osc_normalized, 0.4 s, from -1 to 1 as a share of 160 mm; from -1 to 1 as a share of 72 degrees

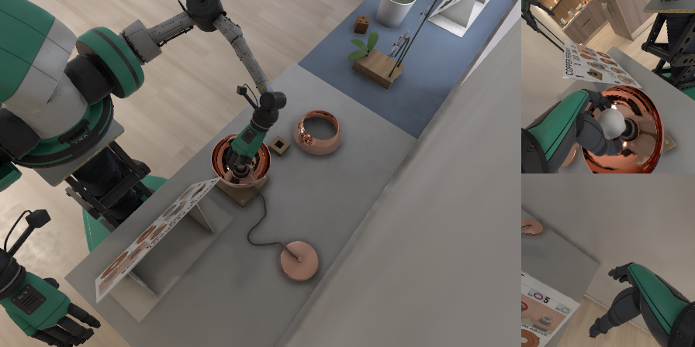R 500 -263 375, 1 1 -100, 100 0 1, 96, tips 15 -12 123, 21 106 124, 4 106 125, -13 107 122, -28 104 102. L 459 293 179, -1 0 -100, 6 100 0, 65, tips 15 -6 124, 24 -86 125, 6 -87 125, -10 -40 66, -21 -39 60. Base. Camera 790 -115 1100, -24 39 -89, 78 63 6

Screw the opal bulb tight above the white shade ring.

[0.000, 0.000, 0.000, 0.000, 0.000, 0.000, -1.00, 0.000, 0.000, 0.000, 0.000, 0.000, 0.000, 0.000, 0.000, 0.000, 0.000, 0.000, 0.000, 0.000, 0.000, 0.000, -0.004, 0.011, 0.001, 0.001, 0.000, 0.538, -0.15, 0.000, -0.042, 0.000, -0.003, 0.030, 0.000, 0.000, 0.036, 0.000, 0.000, 0.000, 0.000, 0.000, 0.000, 0.000, 0.000, 0.000, 0.000]
